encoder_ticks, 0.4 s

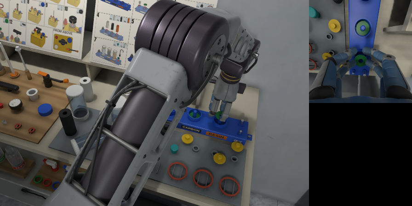R joints 17 48 78 4 56 -25, 928 -179 90, 0 6 -100, 100 9 0, 11, tips 18 -15 145, 18 12 144, -18 20 146, -18 -20 146. Torso joints 392. Camera 287 -162 748, 66 21 -72, 32 -95 2
2241,2591,2935,2095,2681,1766,11,18,-15,145,18,12,144,-18,20,146,-18,-20,146,392

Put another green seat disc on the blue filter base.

2241,2590,2936,2095,2680,1770,0,18,-6,142,18,1,139,-18,0,139,-18,0,139,392
